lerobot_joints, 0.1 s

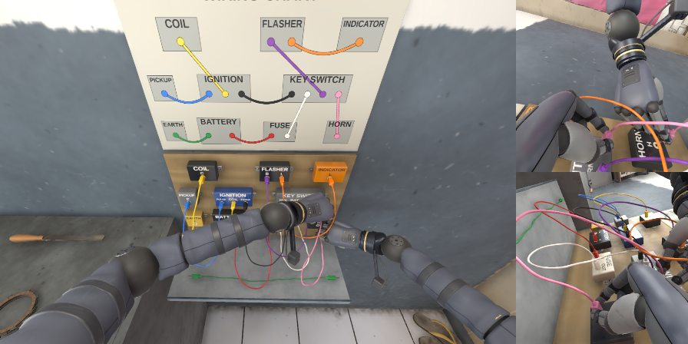R joints 20 48 -38 83 -53 35 55, 570 -225 116, 66 27 -71, 2 93 38, 0, tips 15 37 125, 16 59 126, 7 45 64, -10 42 58, -22 41 52. L joints 54 6 -75 83 30 -29 -15, 572 -198 229, 63 -28 -72, 2 94 -34, 1, tips 15 -35 125, 16 -57 127, 6 -44 65, -11 -43 57, -22 -41 52. Torso joints 818. Base. Head 0 39. Camera 136 -1 742, 78 -1 -62, -1 -100 0
{"right_j1.pos": 20.2, "right_j2.pos": 47.8, "right_j3.pos": -38.0, "right_j4.pos": 82.9, "right_j5.pos": -53.5, "right_j6.pos": 35.0, "right_j7.pos": 54.8, "right_grip.pos": 0, "right_thumb_x.pos": 14.8, "right_thumb_y.pos": 36.9, "right_thumb_z.pos": 125.1, "right_index_x.pos": 15.9, "right_index_y.pos": 59.1, "right_index_z.pos": 126.4, "right_middle_x.pos": 6.7, "right_middle_y.pos": 45.0, "right_middle_z.pos": 64.3, "right_ring_x.pos": -9.7, "right_ring_y.pos": 42.4, "right_ring_z.pos": 57.5, "right_little_x.pos": -21.9, "right_little_y.pos": 41.5, "right_little_z.pos": 52.0, "left_j1.pos": 54.4, "left_j2.pos": 6.5, "left_j3.pos": -74.6, "left_j4.pos": 83.0, "left_j5.pos": 29.6, "left_j6.pos": -29.0, "left_j7.pos": -14.8, "left_grip.pos": 1, "left_thumb_x.pos": 14.5, "left_thumb_y.pos": -35.3, "left_thumb_z.pos": 125.2, "left_index_x.pos": 16.4, "left_index_y.pos": -57.3, "left_index_z.pos": 126.8, "left_middle_x.pos": 6.5, "left_middle_y.pos": -44.4, "left_middle_z.pos": 64.8, "left_ring_x.pos": -10.6, "left_ring_y.pos": -42.7, "left_ring_z.pos": 57.3, "left_little_x.pos": -21.8, "left_little_y.pos": -40.7, "left_little_z.pos": 52.0, "t1.pos": 818.3, "forward.pos": 0.0, "left.pos": 0.0, "turn_left.pos": 0.0, "pan.pos": -0.5, "tilt.pos": 38.5}

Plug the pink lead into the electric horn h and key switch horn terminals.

{"right_j1.pos": 20.1, "right_j2.pos": 47.8, "right_j3.pos": -38.0, "right_j4.pos": 82.9, "right_j5.pos": -53.5, "right_j6.pos": 35.0, "right_j7.pos": 54.8, "right_grip.pos": 0, "right_thumb_x.pos": 16.3, "right_thumb_y.pos": 46.8, "right_thumb_z.pos": 122.1, "right_index_x.pos": 17.2, "right_index_y.pos": 49.6, "right_index_z.pos": 123.5, "right_middle_x.pos": 6.7, "right_middle_y.pos": 45.0, "right_middle_z.pos": 64.4, "right_ring_x.pos": -9.8, "right_ring_y.pos": 42.4, "right_ring_z.pos": 57.5, "right_little_x.pos": -21.7, "right_little_y.pos": 41.5, "right_little_z.pos": 52.1, "left_j1.pos": 54.3, "left_j2.pos": 6.5, "left_j3.pos": -74.6, "left_j4.pos": 83.1, "left_j5.pos": 29.6, "left_j6.pos": -29.1, "left_j7.pos": -14.8, "left_grip.pos": 0, "left_thumb_x.pos": 17.1, "left_thumb_y.pos": -45.7, "left_thumb_z.pos": 122.0, "left_index_x.pos": 17.8, "left_index_y.pos": -46.7, "left_index_z.pos": 123.6, "left_middle_x.pos": 6.5, "left_middle_y.pos": -44.3, "left_middle_z.pos": 64.9, "left_ring_x.pos": -10.7, "left_ring_y.pos": -42.8, "left_ring_z.pos": 57.3, "left_little_x.pos": -21.0, "left_little_y.pos": -40.9, "left_little_z.pos": 51.7, "t1.pos": 818.3, "forward.pos": -0.1, "left.pos": 0.0, "turn_left.pos": 0.0, "pan.pos": -0.4, "tilt.pos": 38.5}
